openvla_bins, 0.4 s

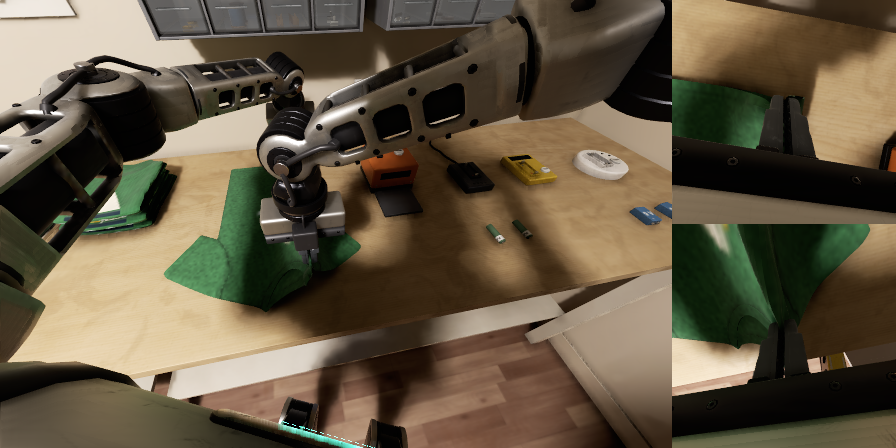R -46 53 407, 0 66 76, 99 -12 10, 4. L -110 -229 653, -5 27 96, 99 -8 7, 4. Base. Head 12 49. Camera 428, 0 -66 -76

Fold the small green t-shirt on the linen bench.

129 109 102 128 127 127 2 126 110 102 130 127 127 7 128 128 128 128 128
